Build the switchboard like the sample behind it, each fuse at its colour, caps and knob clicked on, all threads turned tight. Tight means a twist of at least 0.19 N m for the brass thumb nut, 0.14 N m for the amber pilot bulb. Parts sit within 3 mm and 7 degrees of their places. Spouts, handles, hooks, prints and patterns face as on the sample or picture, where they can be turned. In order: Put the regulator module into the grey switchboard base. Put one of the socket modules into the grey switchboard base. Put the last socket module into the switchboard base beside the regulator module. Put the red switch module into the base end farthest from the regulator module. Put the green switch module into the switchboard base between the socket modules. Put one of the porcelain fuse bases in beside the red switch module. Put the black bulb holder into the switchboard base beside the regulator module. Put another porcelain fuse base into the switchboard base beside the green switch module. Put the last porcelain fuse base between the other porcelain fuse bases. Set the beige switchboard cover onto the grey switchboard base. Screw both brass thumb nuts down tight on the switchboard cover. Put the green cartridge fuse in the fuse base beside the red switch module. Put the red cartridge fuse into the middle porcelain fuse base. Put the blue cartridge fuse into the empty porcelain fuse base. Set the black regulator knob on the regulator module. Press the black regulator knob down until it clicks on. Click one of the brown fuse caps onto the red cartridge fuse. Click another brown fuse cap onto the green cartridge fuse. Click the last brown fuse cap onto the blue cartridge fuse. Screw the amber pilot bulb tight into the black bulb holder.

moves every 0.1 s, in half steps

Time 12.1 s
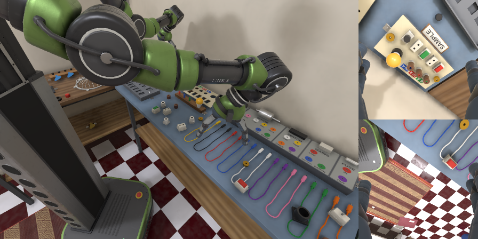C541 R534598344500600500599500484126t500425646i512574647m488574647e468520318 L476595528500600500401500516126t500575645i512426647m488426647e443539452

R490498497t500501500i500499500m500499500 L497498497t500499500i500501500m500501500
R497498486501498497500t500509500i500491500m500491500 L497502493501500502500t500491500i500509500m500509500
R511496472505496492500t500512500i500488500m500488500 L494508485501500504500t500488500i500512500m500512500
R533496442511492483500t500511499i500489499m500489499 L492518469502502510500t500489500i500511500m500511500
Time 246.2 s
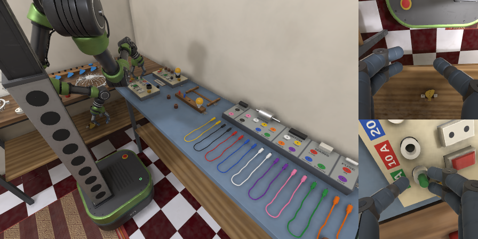C541 R423637532489599495410488458024t500479646i512520646m488520646e419594441 L359698474500600500416500446040t500529645i512472647m488472646e311597442

hold
R501492497
R501476497
R512462491
R531458479
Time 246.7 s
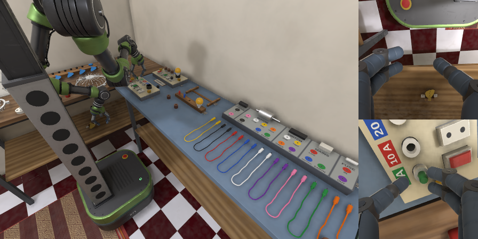C541 R424634532489599495410488458024t500479646i512520646m488520646e419593441 L359698474500600500416500446040t500529645i512472647m488472646e311597442

R560464462502502499500
R595476441
R624488428501504497500
R640496418499506498500
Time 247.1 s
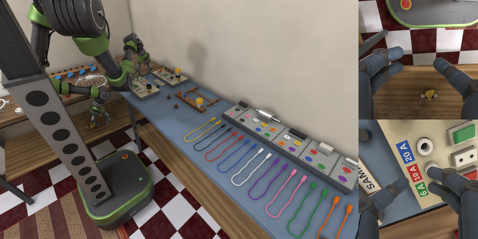C541 R438630524489599496409489459024t500479646i512520646m488520646e424597436 L359698474500600500416500446040t500529645i512472647m488472646e311597442

R645502415499506498500
R646504413500506496500
R647504415500506496500
R646504413500506496500
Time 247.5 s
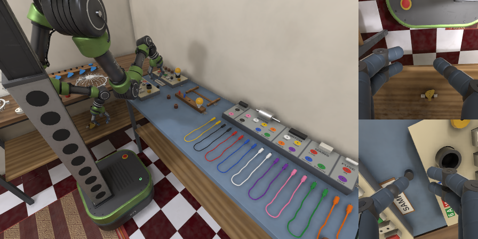C541 R461630511490599497408490462024t500479646i512520646m488520646e432602426 L359698474500600500416500446040t500529645i512472647m488472646e311597442

R647506415500506496500
R648508412500506496500
R645510415500506496500
R641514417
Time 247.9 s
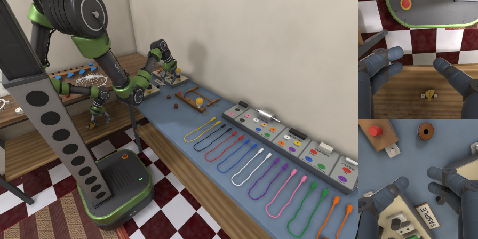C541 R484631498492600497407491465024t500479646i512520646m488520646e438605419 L359698474500600500416500446040t500529645i512472647m488472646e311597442

R622520429501504497500
R592528445
R558528462
R529520480
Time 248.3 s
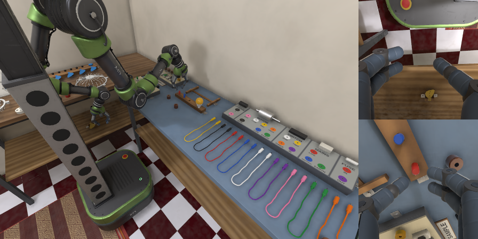C541 R499635489492600498406492467024t500479646i512520646m488520646e442606414 L359698474500600500416500446040t500529645i512472647m488472646e311597442

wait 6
R497500499
hold
hold
R497512499500502500500t500505500i500495500m500495500
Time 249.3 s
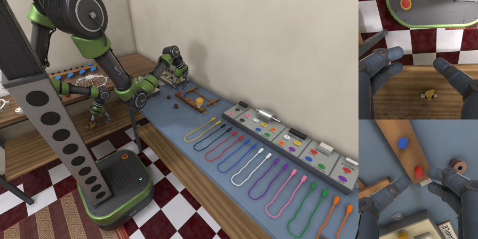C541 R500636489493600498406492467024t500479646i512520646m488520646e442606413 L359698474500600500416500446040t500529645i512472647m488472646e311597442

R499524498
R499534498t500505500
R499536498t500506500i500495500m500495500
R499526498t500505500i500495500m500495500
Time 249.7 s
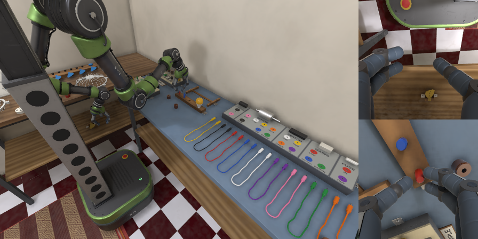C541 R500640489492600498406492467013t500485646i512515647m488515646e442606413 L359698474500600500416500446040t500529645i512472647m488472646e311597442

Rt500506500i500495500m500495500
Rt500506500i500495500m500495500
Rt500506500i500495500m500495500
Rt500500499i500500499m500495500
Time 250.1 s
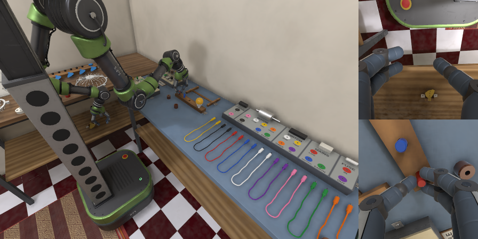C541 R500641489493600498406492468002t500491646i512510647m488510647e442606412 L359698474500600500416500446040t500529645i512472647m488472646e311597442

Rt500503498i500497499m500498499
Rt500507497i500495498m500497498
Rt500506498i500496499m500498499
Ri500497499m500498499
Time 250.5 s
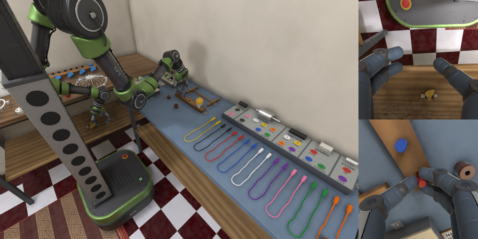C541 R500641489492600498406492467001t500492645i512510647m488509647e442607412 L359698474500600500416500446040t500529645i512472647m488472646e311597442

hold
hold
R499488498
R497474499
